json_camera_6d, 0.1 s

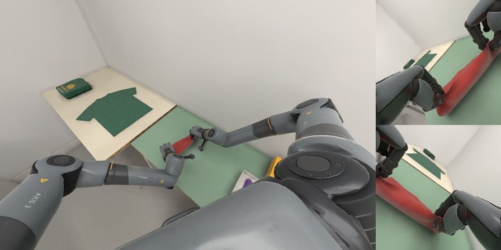R 37 86 803, -11 50 86, -64 -70 32, 0, tips 15 38 123, 24 52 125, 6 51 124, -14 43 56. L -108 169 732, -12 50 86, 47 79 -40, 0, tips 18 -37 123, 24 -50 125, 6 -42 122, -14 -43 56. Base. Camera 739, 0 -63 -78
{"right": {"position": [0.037, 0.086, 0.803], "rotation": [-0.764, 0.511, -0.395, -0.636, -0.701, 0.324], "gripper": 0.000, "thumb": [0.015, 0.038, 0.123], "index": [0.024, 0.052, 0.125], "middle": [0.006, 0.051, 0.124], "ring": [-0.014, 0.043, 0.056]}, "left": {"position": [-0.108, 0.169, 0.732], "rotation": [0.876, -0.353, 0.327, 0.467, 0.789, -0.399], "gripper": 0.000, "thumb": [0.018, -0.037, 0.123], "index": [0.024, -0.050, 0.125], "middle": [0.006, -0.042, 0.122], "ring": [-0.014, -0.043, 0.056]}, "base": [0.000, 0.000, 0.000]}

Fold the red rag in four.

{"right": {"position": [0.019, 0.049, 0.796], "rotation": [-0.766, 0.502, -0.402, -0.642, -0.628, 0.439], "gripper": 0.000, "thumb": [0.021, 0.069, 0.109], "index": [0.023, 0.034, 0.117], "middle": [0.006, 0.038, 0.116], "ring": [-0.013, 0.043, 0.056]}, "left": {"position": [-0.126, 0.129, 0.726], "rotation": [0.874, -0.365, 0.320, 0.484, 0.710, -0.511], "gripper": 0.000, "thumb": [0.021, -0.064, 0.110], "index": [0.023, -0.033, 0.117], "middle": [0.006, -0.035, 0.116], "ring": [-0.013, -0.043, 0.057]}, "base": [0.000, 0.000, 0.000]}
